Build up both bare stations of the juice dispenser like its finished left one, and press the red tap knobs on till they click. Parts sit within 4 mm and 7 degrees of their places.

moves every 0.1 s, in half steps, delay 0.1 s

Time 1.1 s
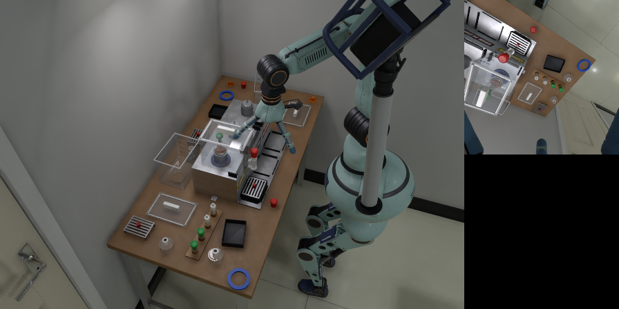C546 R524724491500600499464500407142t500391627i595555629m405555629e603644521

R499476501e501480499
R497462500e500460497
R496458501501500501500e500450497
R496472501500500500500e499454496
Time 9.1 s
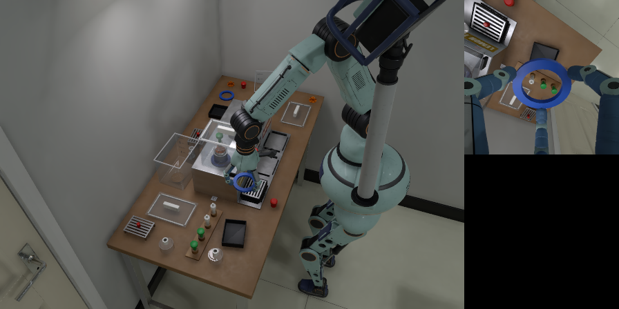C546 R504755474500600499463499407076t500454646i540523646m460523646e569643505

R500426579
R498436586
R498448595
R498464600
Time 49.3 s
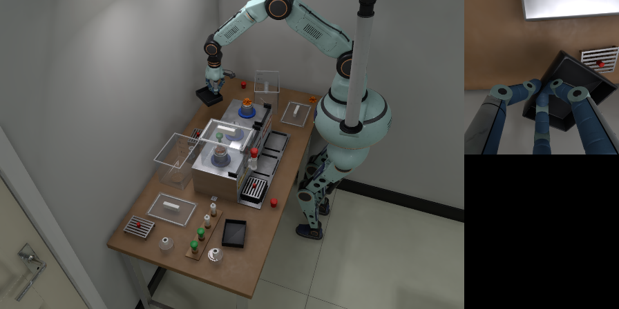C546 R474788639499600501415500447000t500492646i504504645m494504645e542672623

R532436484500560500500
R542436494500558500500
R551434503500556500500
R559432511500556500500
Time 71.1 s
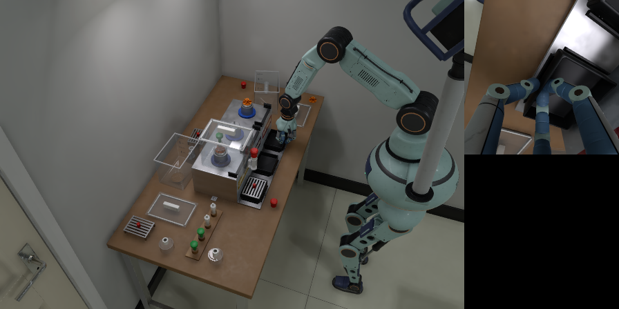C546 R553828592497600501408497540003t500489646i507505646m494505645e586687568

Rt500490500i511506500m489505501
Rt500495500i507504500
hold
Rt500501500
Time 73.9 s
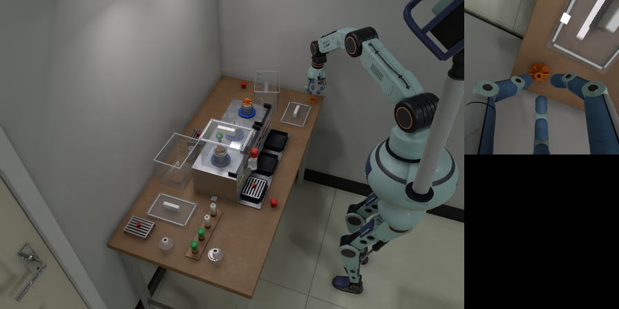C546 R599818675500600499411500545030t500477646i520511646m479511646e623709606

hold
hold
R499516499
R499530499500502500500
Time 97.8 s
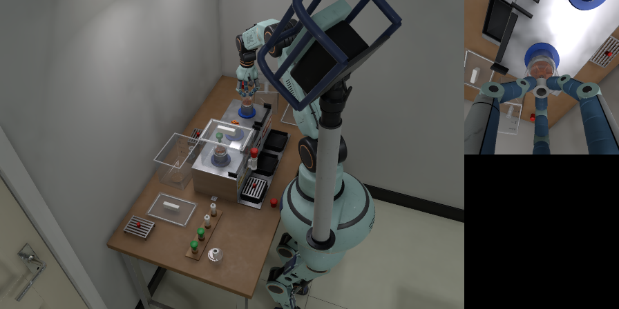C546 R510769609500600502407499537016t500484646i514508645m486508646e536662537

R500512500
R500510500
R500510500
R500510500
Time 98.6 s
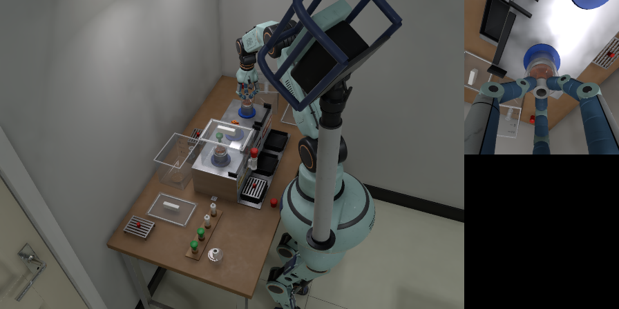C546 R510772609500600502407499537016t500484645i514508645m486508646e535663538

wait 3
Rt500505498i492496497m510495495
Rt500502499i497498499m505498498
Rt500499500i501500500m499500500
Rt500498500i502502500m498501500
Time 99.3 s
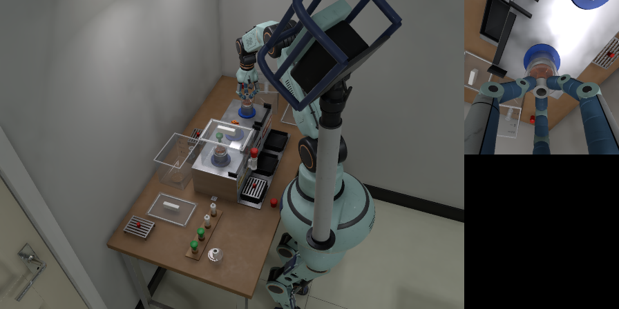C546 R510772609500600502407499537017t500483646i514508646m486508646e535663538

Rt500496500i503503500m496502500
Rt500493500i506504500m494504500
Rm494504501
Rt500496501i506503501
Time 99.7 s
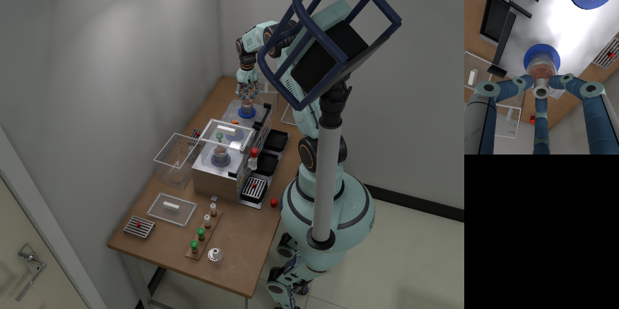C546 R510772609500600502407499537025t500479646i517510646m482510646e535663539

Ri505503501
R497484500i503502501
R497460500i500500501
R489446500
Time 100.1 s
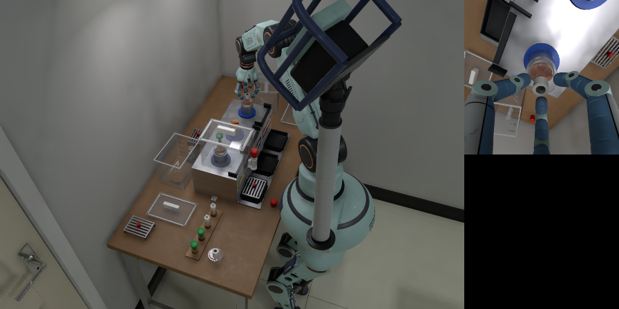C546 R509770609500600502407499537035t500475647i523513646m478512647e535663538

R477446497499498501500t500503500i498499500m502499500
R455464497500498503500t500506498i494496497m507496497
R434490496500498503500t500502500i498499500m501499500
R419518496500496503500t500507497i490494496m509495496
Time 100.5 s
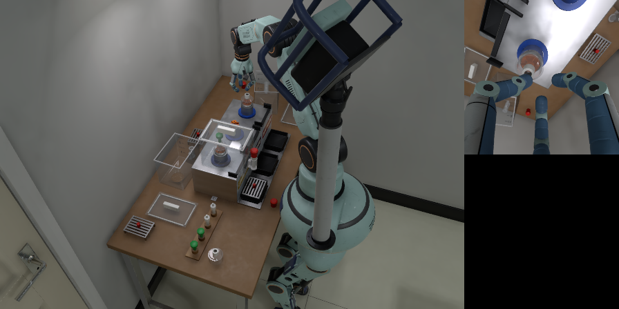C546 R502760608499600502407498536028t500479646i520511646m482510646e535660535

R411540496500496506500t500499501i500500501m498501501
R412556494500496506500t500498501
R418564494501496504500
R421570494501496504500
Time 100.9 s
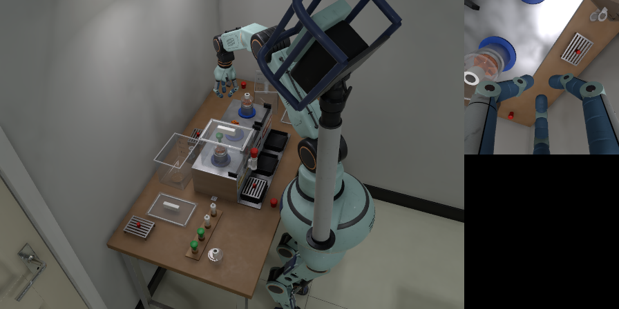C546 R483770607496600502406496533026t500478646i518510646m482510646e526668538

R424574494500498506500
R428578496501498507500
R432580494
R436582496501496504500
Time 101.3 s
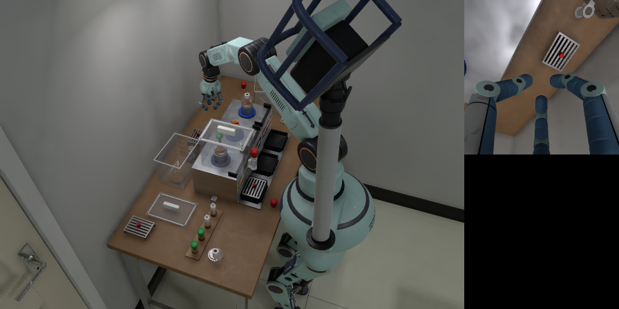C546 R466786606493600502405493531028t500478647i519511646m480511646e516681541

R439586496501496504500
R449586497501498504500
R460586497
R473570499
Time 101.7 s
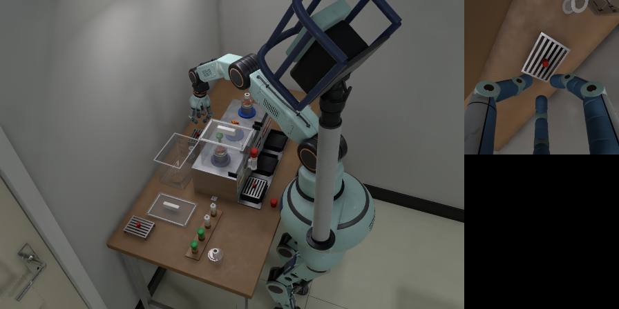C546 R454805605491600502405491529028t500478647i519511646m480511646e508697544

R484550499501498501500
R493526499
R497510500
hold
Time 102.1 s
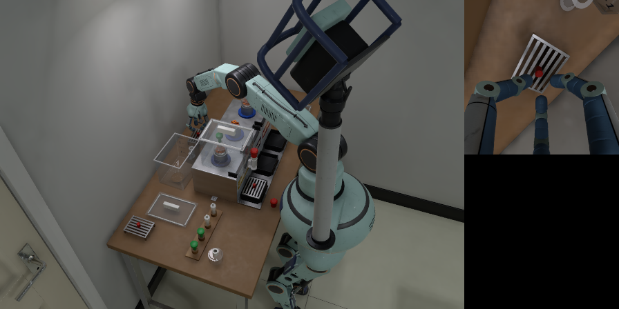C546 R451815604491600503405490528028t500478647i519511646m480511646e505708545

hold
R501514501500502503500
R503530503
R503538503
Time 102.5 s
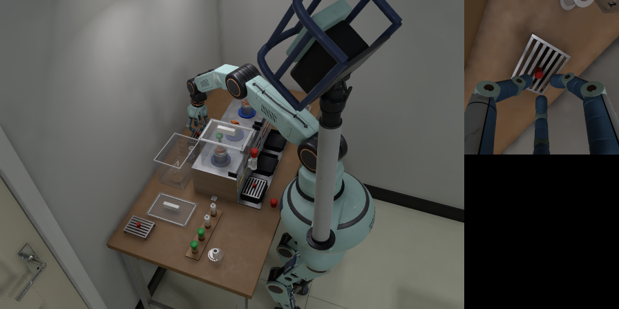C546 R451817605489599503405489529028t500478647i519511646m480511646e505709546

R501536501t500503500i498499500m503498500
R500532500t500504498i496497498m504498498
R500526500t500503500i498499500m503499500
R500516500t500504498i495497498m505498498
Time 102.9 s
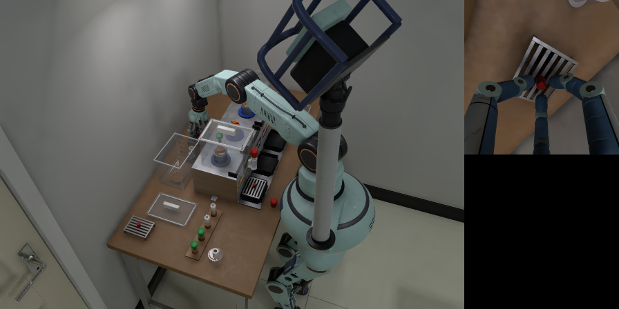C546 R451824605489599503405489529023t500481646i517509646m483510645e504715547

Rt500500501i500500501m500500501
Rt500504499i495497498m505497498
Rt500502501i498499501m501499501
Rt500503501m502499501
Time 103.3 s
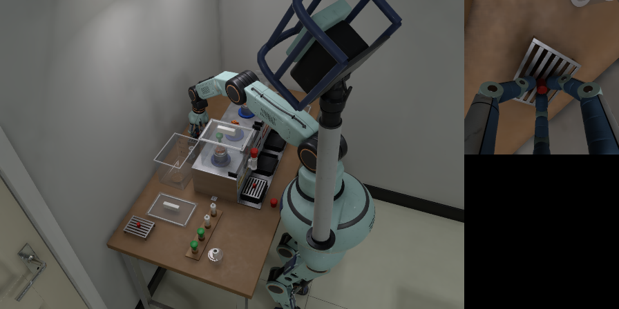C546 R451826605489599503405489529017t500483646i514508645m486508645e504716547

Rt500503501i498499502m501499502
Rt500504501i497498501m503498501
Rt500503500i496498500m504498500
Rt500500499i500500499m505497500
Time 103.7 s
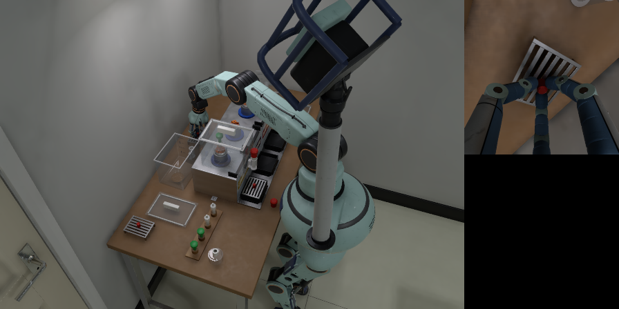C546 R451826605489599503405489529012t500486647i512507647m488507647e504716547

Rt500503499i497498499m501499500
Rt500508497i491494495m507496496
Rt500513495i485491492m512493492
Rm513493492
hold
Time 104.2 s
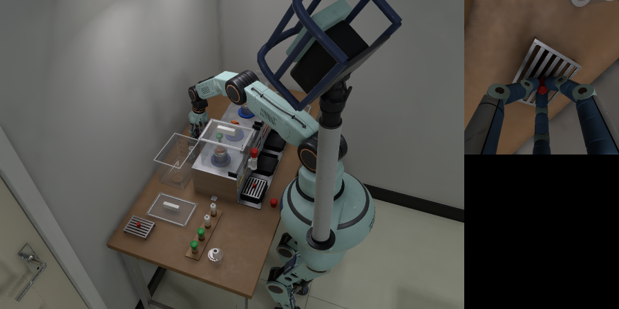C546 R451826605489599503405489529009t500488647i511507647m490506647e504716547

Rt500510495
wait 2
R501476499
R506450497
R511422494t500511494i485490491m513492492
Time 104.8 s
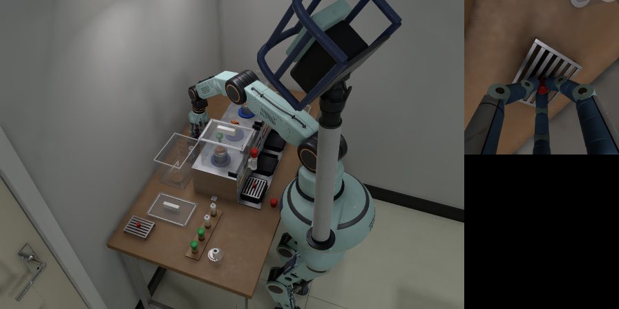C546 R451824605489599503405489529009t500488647i511507647m490506647e504714547

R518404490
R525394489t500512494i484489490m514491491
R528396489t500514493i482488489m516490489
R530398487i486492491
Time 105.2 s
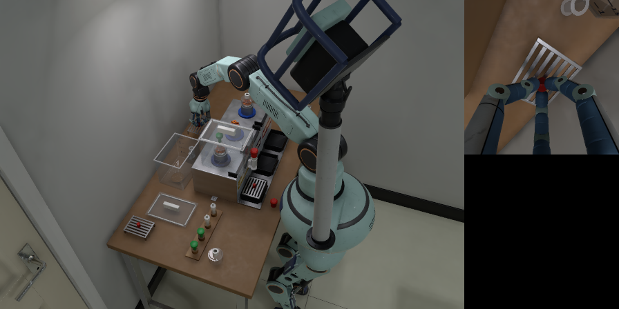C546 R454807603489599503405488529008t500488647i511507647m490506646e508696543

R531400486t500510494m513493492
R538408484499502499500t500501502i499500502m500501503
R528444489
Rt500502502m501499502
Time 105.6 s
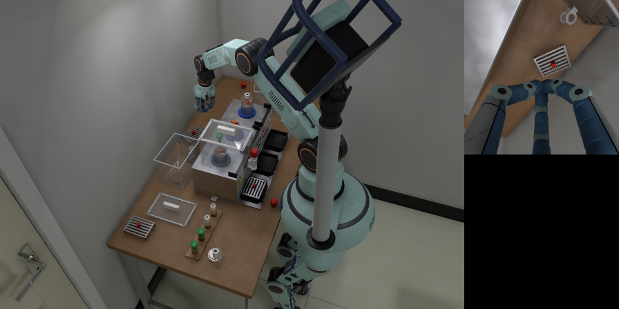C546 R462782600489599503405488530000t500492645i506503645m494503645e514677538

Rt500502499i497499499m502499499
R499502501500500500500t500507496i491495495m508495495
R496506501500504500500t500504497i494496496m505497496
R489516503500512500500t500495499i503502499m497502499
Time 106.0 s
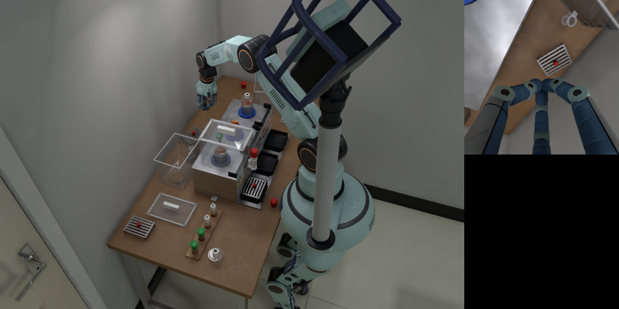C546 R463780599489599503405489530000t500493647i507504647m493504647e515675537

R477532508500520500500t500487500i511506500m489506500
R466546514500526500500t500486500i513507500m487507500
R462556516500528500500
R459562516500530500500
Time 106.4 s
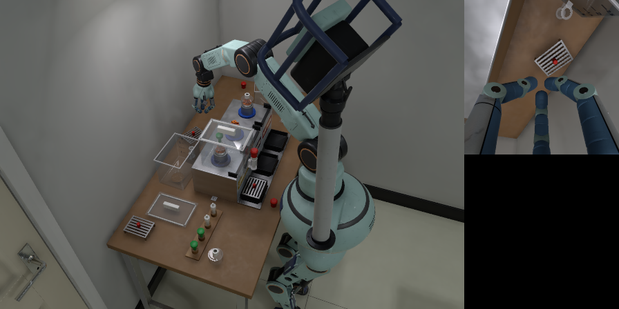C546 R459787601490599504410489543017t500482647i514508646m486508646e512682539

R460566517501530499500
R462568516501530499500i501501500
R466568511501526501500
R473566510501522501500
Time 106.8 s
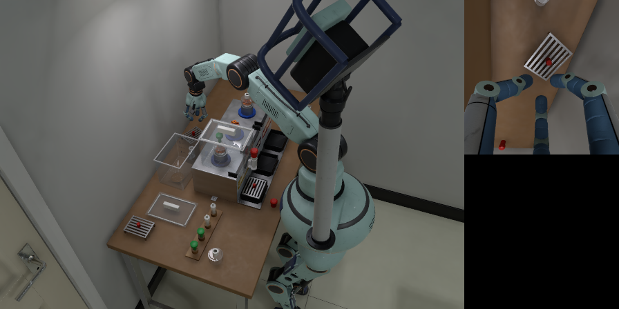C546 R450801605493600506422491562029t500478647i519511646m480511646e505699543

R482554510501516501500
R489540506501510501500
R493522501
R497508500
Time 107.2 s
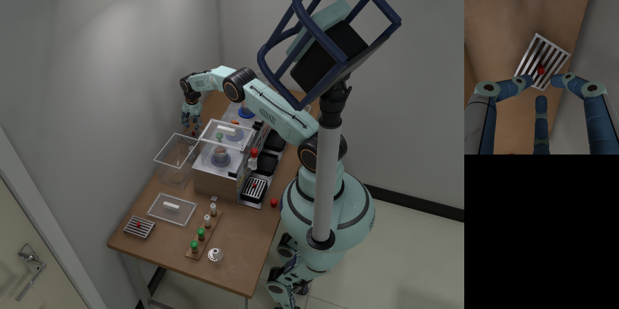C546 R446813607493600507431490572029t500478647i520511646m480511646e502712544

hold
hold
R500516503
R499530504
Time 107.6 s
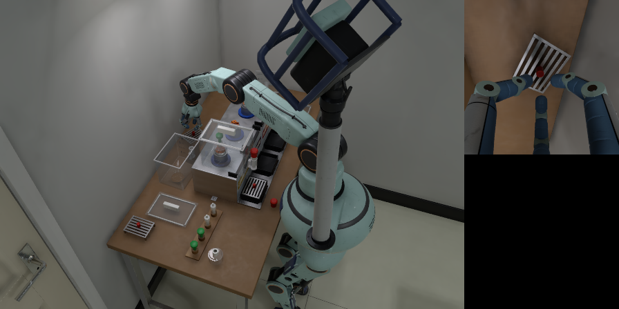C546 R445815607493599508431489572029t500478647i520511646m480511646e502713544

R500538503
R500538500t500503500i497498500m503499500
R500536500t500504499i495497499m504498499
R500528500t500503500i497498500m503499500
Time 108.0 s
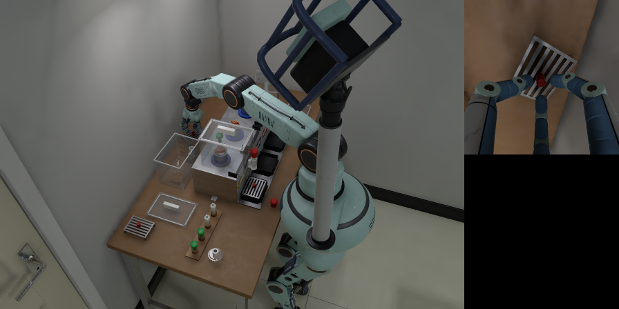C546 R445823607493599507431490572027t500479646i519511647m481511646e502720545

R500514500t500504498i495497497m505497498
Rt500500501i500500501m500500501
Rt500504499i494497498m505497498
R500500500t500502501i499499501m501499501
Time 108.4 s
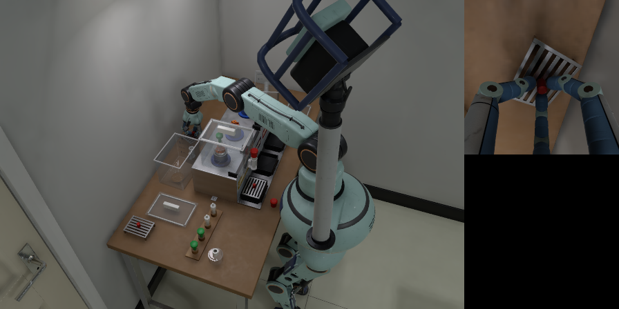C546 R445826607493599508431490572019t500482646i515508646m485509646e501723545

Rt500504501i497498501m502499501
Rt500503501m501499502
Rt500504500i497498501m503498501
Rt500500499i498499500m504498500
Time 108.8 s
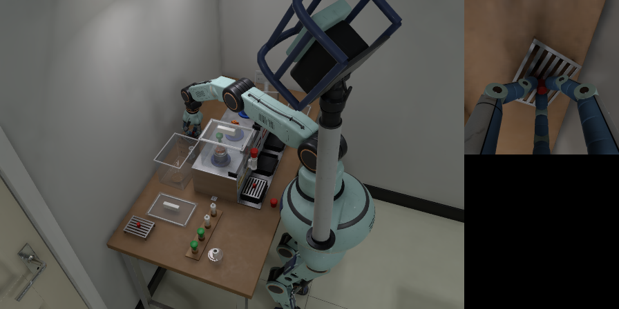C546 R445826607493599508431490572013t500486647i513507647m487508647e501723545

Ri500500499m505497500
Rt500504499i495497498m504498498
Rt500509497i489494494m510495494
Rt500512495i485492492m513493492
hold
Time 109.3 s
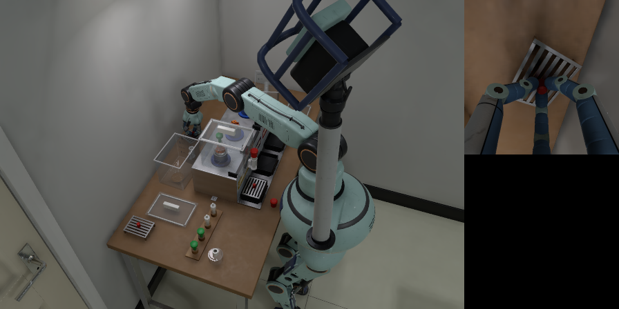C546 R445826607493599508431490572009t500487647i511507647m489506647e501723545

hold
R501476499
R506448497i487491492
R516422493500498500500i486491492m513492492
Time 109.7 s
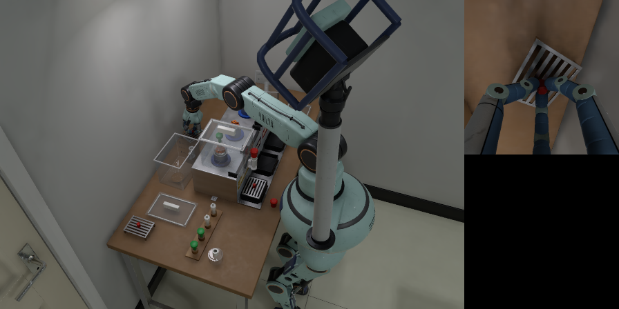C546 R446822607493599508431489572009t500488646i511507647m490506647e501721545

R527406487500496500500
R534398486500496500500t500512494i484490490m514492491
R538396484499496499500t500513493i483489489m516491490
R538396484499496499500t500514493i482489488m517491489
